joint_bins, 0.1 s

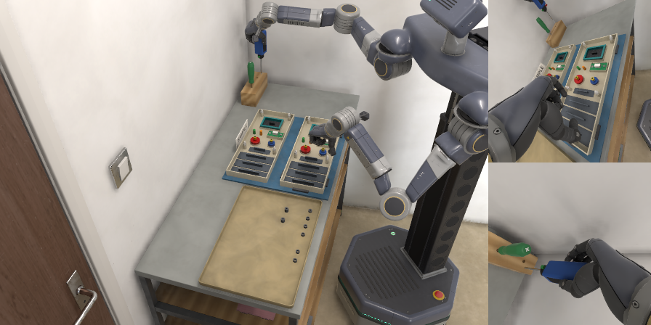R joints 81 99 -90 53 57 -71 17, 386 -774 268, -40 -31 -86, 64 -77 -2, 35, tips 15 20 124, 23 70 126, 4 70 125, -13 70 121, -28 68 108. L joints -4 45 -49 99 48 -88 -10, 360 -137 141, 0 0 -100, -14 99 0, 32, tips 16 -14 108, 16 -79 109, 7 -43 74, -10 -40 66, -22 -39 60. Torso joints 588. Base. Camera 980 1013 1228, -20 -72 -66, -95 31 -5

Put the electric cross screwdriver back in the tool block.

121 127 128 116 127 131 125 53 128 128 128 128 128 128 128 128 128 128 128 128 128 128 128 128 128 128 128 128 128 128 85 128 128 128 128 128 128 128 128 128 128 128 128 128 128 128 128 128 128 128
